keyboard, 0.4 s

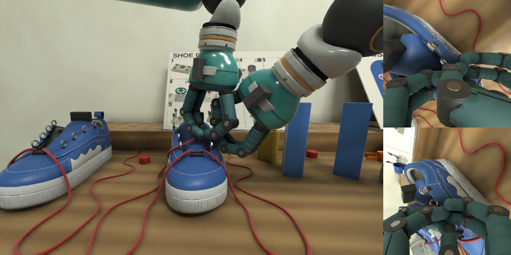R 50 73 310, -52 64 56, 44 77 -47, 0, tips 0 -6 128, 12 4 129, -12 6 130. L 24 72 302, -10 99 11, 68 15 -72, 0, tips 0 6 130, 12 -4 131, -12 -3 130. Base. Head 0 10. Camera 159, 0 17 98, 100 0 0

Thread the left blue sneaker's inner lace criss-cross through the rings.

L> z4 thumb 0 7 1 index 0 -8 2 middle 0 -9 2
